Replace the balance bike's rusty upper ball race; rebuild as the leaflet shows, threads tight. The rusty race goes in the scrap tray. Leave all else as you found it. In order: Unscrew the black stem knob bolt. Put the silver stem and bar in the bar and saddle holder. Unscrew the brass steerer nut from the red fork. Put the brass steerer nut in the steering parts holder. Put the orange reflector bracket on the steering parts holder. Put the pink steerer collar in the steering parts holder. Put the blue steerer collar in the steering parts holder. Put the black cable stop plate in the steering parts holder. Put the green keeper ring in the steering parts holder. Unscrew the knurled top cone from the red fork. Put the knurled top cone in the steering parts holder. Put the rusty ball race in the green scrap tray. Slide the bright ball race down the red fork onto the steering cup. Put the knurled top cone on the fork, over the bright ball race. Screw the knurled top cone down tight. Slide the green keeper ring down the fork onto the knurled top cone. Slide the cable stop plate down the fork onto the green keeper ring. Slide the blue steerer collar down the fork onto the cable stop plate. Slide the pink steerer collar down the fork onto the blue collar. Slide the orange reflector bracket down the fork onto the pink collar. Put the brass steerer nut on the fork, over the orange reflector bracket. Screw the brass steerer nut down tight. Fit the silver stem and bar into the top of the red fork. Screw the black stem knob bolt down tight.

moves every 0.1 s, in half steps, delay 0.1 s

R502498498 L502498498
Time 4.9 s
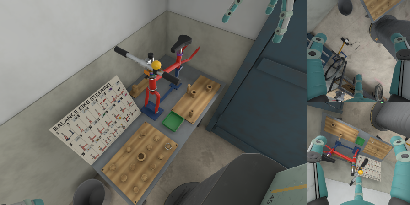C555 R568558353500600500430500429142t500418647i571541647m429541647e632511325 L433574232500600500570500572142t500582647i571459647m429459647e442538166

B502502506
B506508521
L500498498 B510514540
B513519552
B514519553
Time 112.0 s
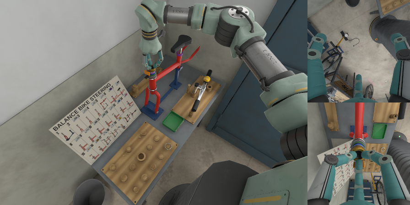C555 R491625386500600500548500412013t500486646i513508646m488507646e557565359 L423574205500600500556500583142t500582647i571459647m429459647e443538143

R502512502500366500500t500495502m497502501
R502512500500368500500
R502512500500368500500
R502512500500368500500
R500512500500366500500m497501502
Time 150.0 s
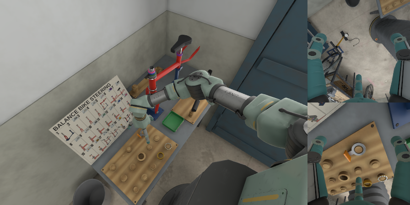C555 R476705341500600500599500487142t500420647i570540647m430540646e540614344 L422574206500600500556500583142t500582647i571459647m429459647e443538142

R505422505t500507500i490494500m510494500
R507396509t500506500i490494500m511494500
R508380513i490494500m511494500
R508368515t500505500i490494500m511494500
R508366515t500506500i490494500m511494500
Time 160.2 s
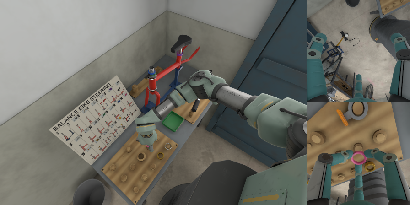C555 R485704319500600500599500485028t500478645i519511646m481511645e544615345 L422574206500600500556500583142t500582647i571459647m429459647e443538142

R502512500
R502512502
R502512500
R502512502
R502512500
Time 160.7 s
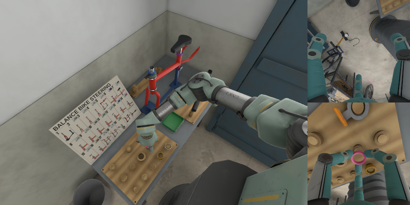C555 R485708319500600500599500485028t500478645i519511646m480510645e543617344 L422574206500600500556500583142t500582647i571459647m429459647e443538142

R502512502
R502512500
R502510500
R502510500
R502510500
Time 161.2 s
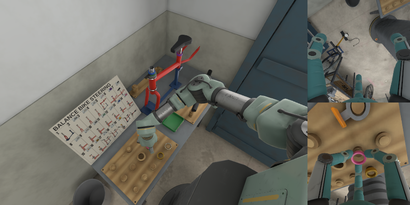C555 R485711319500600500599500485028t500478645i519511646m480510645e543619343 L422574206500600500556500583142t500582647i571459647m429459647e443538142

R502512500
R502512500
R502512500
R504512499
R504512499
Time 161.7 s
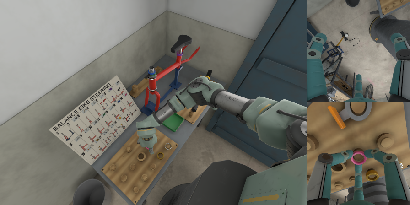C555 R485714319500600500599500485028t500478645i519511646m480510645e543621342 L422574205500600500556500583142t500582647i571459647m429459647e443538142

R502508500i482488490
hold
R502498500
hold
hold
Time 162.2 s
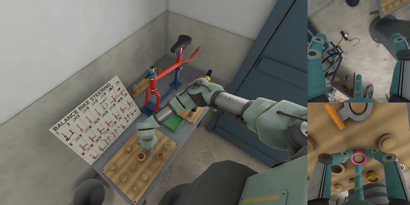C555 R485715319500600500599500485028t500478645i519511646m481510645e543622341 L422574205500600500556500583142t500582647i571459647m429459647e443538142

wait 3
Rt500511496i487492494m512492494
R502498502t500503499i496497499m504498499
Rt500499500i501500500m499500500
Rt500498500i502501500m498501500
Rt500497500i503502500m497501500
Rt500497500i503502500m497502500
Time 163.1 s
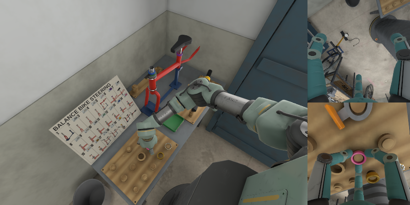C555 R485715319500600500599500485032t500475646i521511646m479512646e543622341 L422574205500600500556500583142t500582647i571459647m429459647e443538142

Rt500497500
Ri503502500m497502500
Rt500498500
Rt500498501m498502501
R502494500
R502484500i501501501
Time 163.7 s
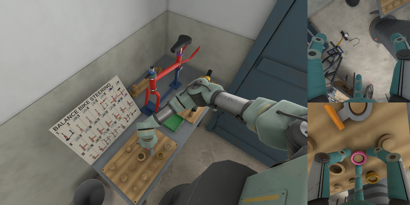C555 R485715319500600500599500485042t500471646i525514646m475514646e543622341 L422574205500600500556500583142t500582647i571459647m429459647e443538142

R502468500t500499500i501501500
R504448501
R504432501
R503422508
R504412514
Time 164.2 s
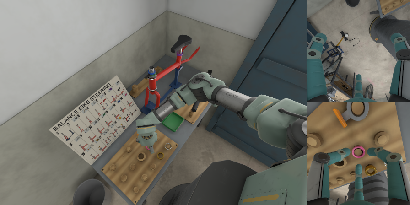C555 R485707319500600500599500485045t500470647i526515646m474515647e544617344 L422574206500600500556500583142t500582647i571459647m429459647e443538142

R506400527
R505386536
R506378544
R506374544
R508374545
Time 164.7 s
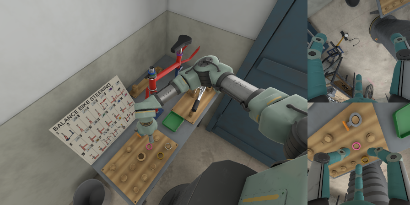C555 R486684326500600500599500485045t500469647i526515646m474515647e547604352 L422574206500600500556500583142t500582647i571459647m429459647e443538142

R508374543
R506374544
R506376544
R506376546
R508376547
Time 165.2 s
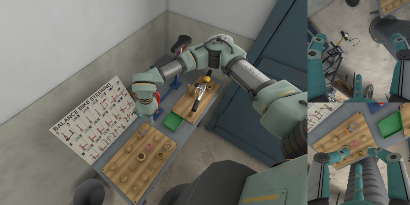C555 R487660335500600500599500485045t500469647i526515646m474515647e552587358 L422574206500600500556500583142t500582647i571459647m429459647e443538142

R509378551
R508380557
R509386567500500500500
R508394576
R510408589
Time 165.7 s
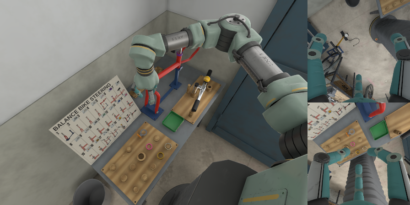C555 R488631348500600500599500485045t500469647i526515646m474515647e558571360 L422574206500600500556500583142t500582647i571459647m429459647e443538142

R512424603
R513446615
R514466621
R514482619
R513492609
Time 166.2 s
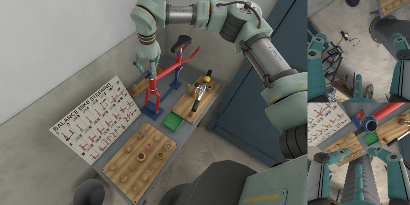C555 R490618372500600499599500485045t500469647i526515646m474515647e560562359 L423574206500600500556500583142t500582647i571459647m429459647e443538142

R511506583
R509516553
R505526526
R503528510
R502520500
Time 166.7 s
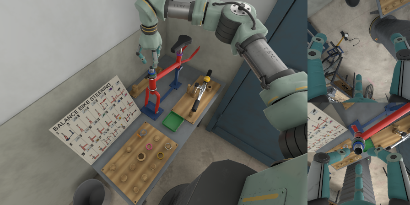C555 R492621387500600499599500485045t500469647i526515646m474515647e557562359 L423574206500600500556500583142t500582647i571459647m429459647e443538142

hold
hold
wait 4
R501498496
hold
hold
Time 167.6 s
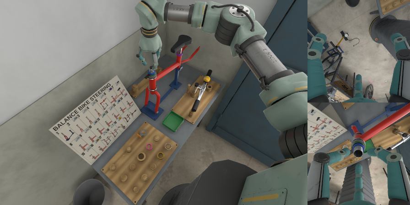C555 R492623387500600500599500485045t500469647i526515646m474515647e557564359 L423574206500600500556500583142t500582647i571459647m429459647e443538142

hold
R504506497
R504518497
R504536497
R502544498
R502544498
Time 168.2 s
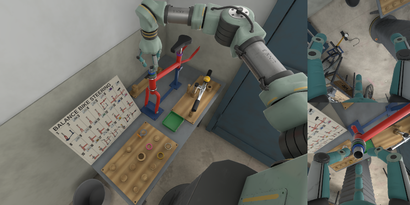C555 R492626386500600500599500485045t500469647i526515646m474515647e558566359 L423574206500600500556500583142t500582647i571459647m429459647e443538142

R502534498
R502524498
R502516498
hold
R504504497
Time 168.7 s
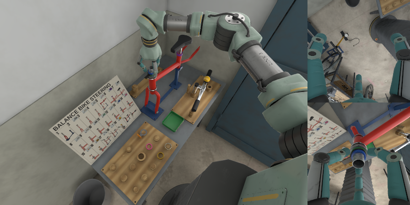C555 R491634386500600500599500485045t500469647i526515646m474515647e557570360 L423574206500600500556500583142t500582647i571459647m429459647e443538142

hold
Rt500504500i497498500m504498500
Rt500512500i490495500m510494500
Ri490495500
Rt500502500i498499500m503498499
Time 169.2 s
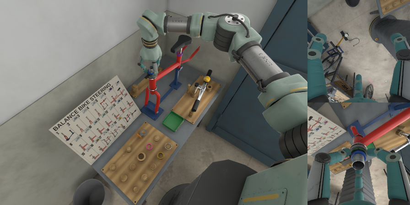C555 R492635386500600500599500485038t500473647i524514646m477514647e558570360 L423574206500600500556500583142t500582647i571459647m429459647e443538142

Rt500504497i495497497m507496496
hold
R502498500t500509497i491494497m510494497
Rt500510498i491494497m510494497
Rt500510497i490494496m510493496
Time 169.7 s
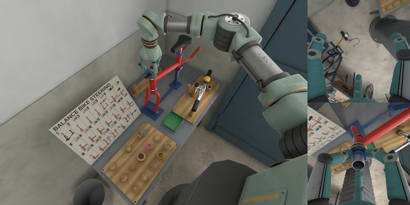C555 R492635386500600500599500485031t500476646i521512646m480512646e558570360 L423574206500600500556500583142t500582647i571459647m429459647e443538142

Rt500511496i488493495m512492495
Rt500511495i487492494m513491494
hold
R504496497t500513495i485491493m515490493
R504488497i484491493m516489492
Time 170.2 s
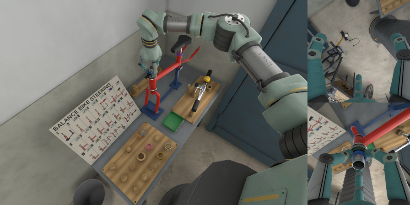C555 R491635386500600500599500485030t500477647i520511646m481512647e557570360 L422574206500600500556500583142t500582647i571459647m429459647e443538142

R504476497t500514494i483490492m516489491
R502464500t500515493i482490491m517488490
R502454500t500516493i481490490m518488490
R502446498t500517492i480489489m519487489
R503440496t500518492i479489489m520487488
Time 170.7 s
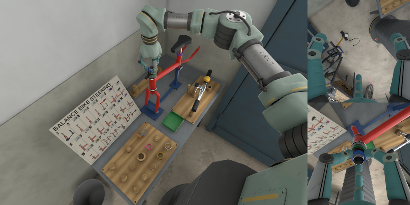C555 R492630386500600500599500485029t500477647i520511646m481511647e558568359 L423574206500600500556500583142t500582647i571459647m429459647e443538142

R504438487i478488488m521486487
R505444475
R505460449
R508482422
R510506396
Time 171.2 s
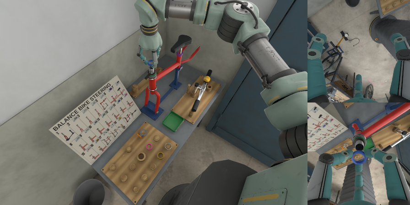C555 R492619383500600500599500485028t500478646i520511646m482511646e559561359 L423574206500600500556500583142t500582647i571459647m429459647e443538142

R512526381
R512546377
R513562383
R510580396
R510594410
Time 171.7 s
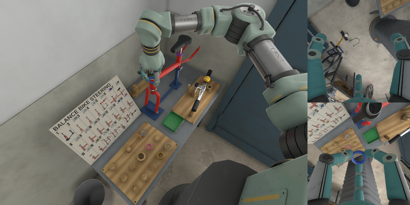C555 R494625359500600501599500485028t500478646i520511646m482511646e565565361 L423574206500600500556500583142t500582647i571459647m429459647e443538142

R508608426
R508616440
R506624453
R505626461
R504628467
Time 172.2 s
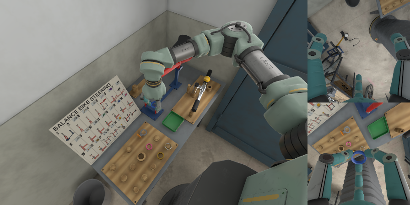C555 R495649343500600500599500485028t500478646i520511646m482511646e563579361 L422574206500600500556500583142t500582647i571459647m429459647e443538142

R504628471t500519492m520485488
R506630471
R506630471
R506628471
R504622473t500517492i479486488m523489488
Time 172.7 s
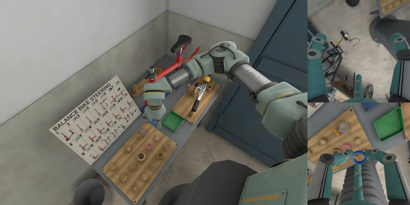C555 R495674337500600500599500485028t500479646i519512646m480509646e559596358 L422574206500600500556500583142t500582647i571459647m429459647e443538142

R503606477
R504588483i479485488m523491488
R503564490
R503546496t500512495i485489493m516494493
R502524498i484489492
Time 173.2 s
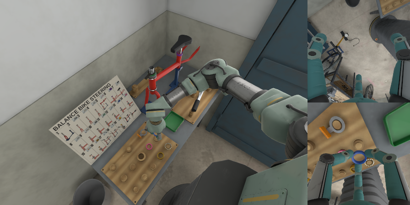C555 R496699332500600500599500485028t500479646i520512646m481509646e556610353 L422574206500600500556500583142t500582647i571459647m429459647e443538142

hold
R502500500i482489491m515492493
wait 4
R502498502
hold
hold
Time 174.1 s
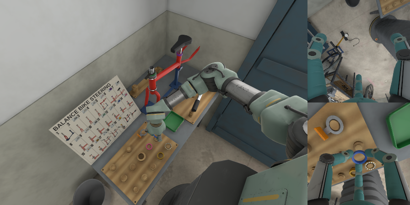C555 R496704332500600500599500485028t500478646i521511647m482511646e556612352 L422574206500600500556500583142t500582647i571459647m429459647e443538142

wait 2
R502502500
R502506498
R502510498
R502512498
R502512500
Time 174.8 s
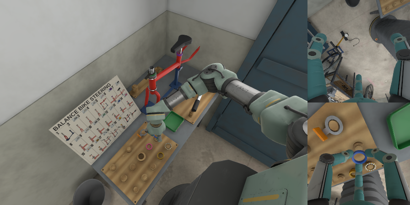C555 R496705332500600500599500485028t500478647i521511647m482511646e555612351 L422574206500600500556500583142t500582647i571459647m429459647e443538142

R502512500
R502512500
R502512498
R502512498
R502510498
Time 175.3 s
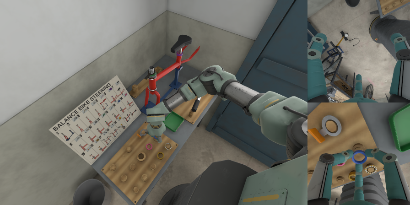C555 R496708332500600500599500485028t500478647i521512647m482511646e555614350 L422574206500600500556500583142t500582647i571459647m429459647e443538142

R502512498t501512495i482489490m514493494
R502512498
R502512500
R502510500
R502510500t501512495m515491493
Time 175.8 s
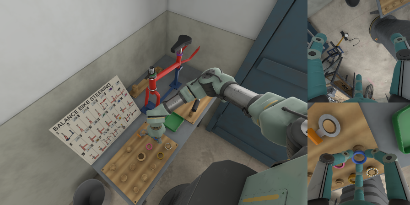C555 R496711332500600500599500485028t500478647i520511646m482512647e554616349 L422574206500600500556500583142t500582647i571459647m429459647e443538142

R502512500
R502512500
R502512500
R502512500
R502510500
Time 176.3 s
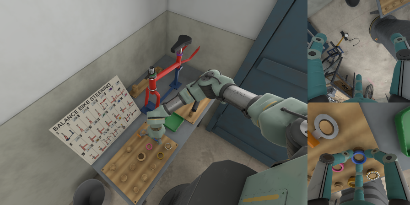C555 R496714332500600500599500485028t500478647i519511646m481512647e554618348 L422574206500600500556500583142t500582647i571459647m429459647e443538142

R502506498t501513494m516490492
R502496498t501515493i482488490m518488490
Rt501515493
Rt501515493
Rt501515493
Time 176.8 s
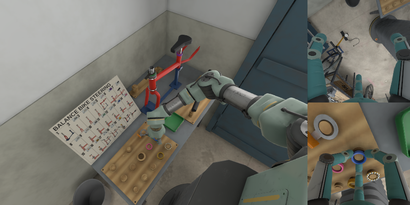C555 R496715332500600500599500485028t500478646i519511646m481511647e554618348 L423574205500600500556500583142t500582647i571459647m429459647e443538142

hold
hold
Rt500508497i490493495m510493495
Rt500501500i499499500m501499500
Rt500499500i501501500m499501500
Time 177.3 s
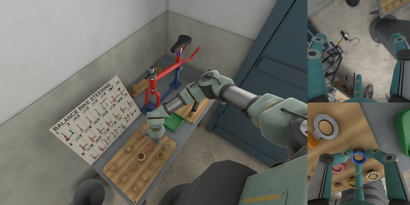C555 R496715332500600500599500485029t500478647i519511646m481511647e554618348 L423574206500600500556500583142t500582647i571459647m429459647e443538142

Rt500498500i502501500m498502500
Rt500497500i503502500m497502500
Rt500494500i506503500m493504500
Ri506503500m494503499
Ri503502500m496502499
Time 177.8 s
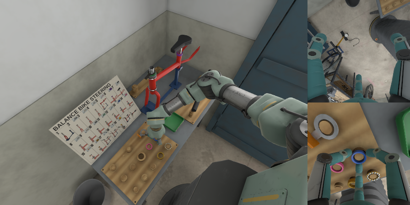C555 R496715332500600500599500485040t500472647i524514646m476515647e554618348 L422574206500600500556500583142t500582647i571459647m429459647e443538142

hold
Rm499500500
R504494499
R504486499
R502470500
R502452500
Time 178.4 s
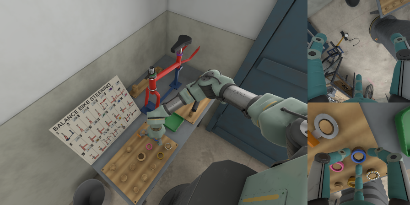C555 R496714332500600500599500485045t500470647i526516646m473516647e554618348 L422574206500600500556500583142t500582647i571459647m429459647e443538142

R502446500
R502452500
R502466500
hold
hold
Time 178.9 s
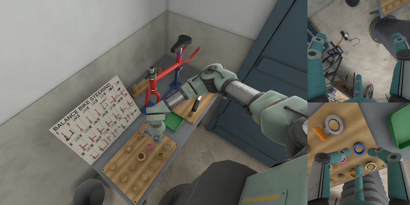C555 R496705332500600500599500485045t500470647i526516646m473516647e555613351 L422574206500600500556500583142t500582647i571459647m429459647e443538142

hold
Rt500499500i500500501
Rt500493502i506503503m495503502
Rt500477504i519511504m481511504
Rt500461503i534519503m466519503
Rt500456498i538522498m462522498
Ri529516496m471516496
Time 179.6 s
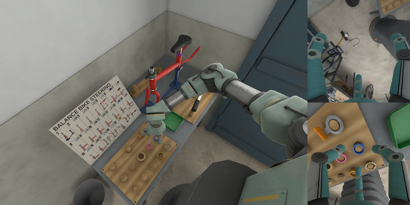C555 R496704332500600500599500485083t500449651i542525651m458525651e555612351 L422574206500600500556500583142t500582647i571459647m429459647e443538142

Rt500484496
hold
Rt500498499
R502496500t500504500i498499500m502499500
R502486500t500513500i490495500m510495500
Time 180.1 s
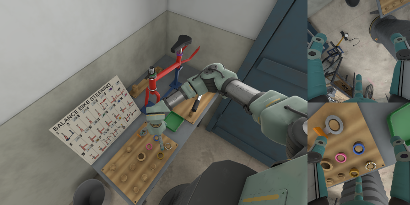C555 R496704332500600500599500485142t500418647i570540647m429541647e555612351 L422574206500600500556500583142t500582647i571459647m429459647e443538142

R502470502
R501446506t500510499i491495499m509495499
R501422510t500506499i492495499m508495499
R500396516t500505499i491495499m509495499
R501380522t500505500i490494500m510494500
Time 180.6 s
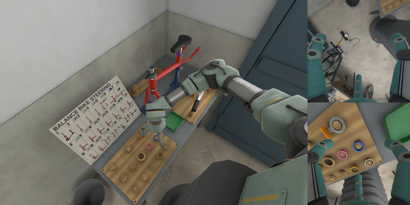C555 R496697333500600500599500485119t500433647i558534647m442534647e557608353 L422574206500600500556500583142t500582647i571459647m429459647e443538142

R500370526t500506500i490494500m510494500
R500366528t500507500i489494500m511494500
R500366528t500508500i490494500m510494500
R500366528t500508500i490494497m510494497
R500368528t500508500i490494493m510494493
